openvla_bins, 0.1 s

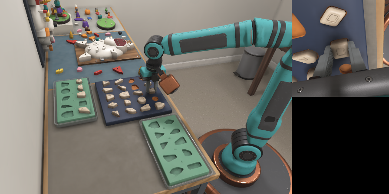R 27 -37 1050, -6 77 63, 94 -16 29, 28. Base. Camera 673, 6 -77 -64

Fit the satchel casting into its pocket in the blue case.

128 128 128 128 128 128 100 128 128 128
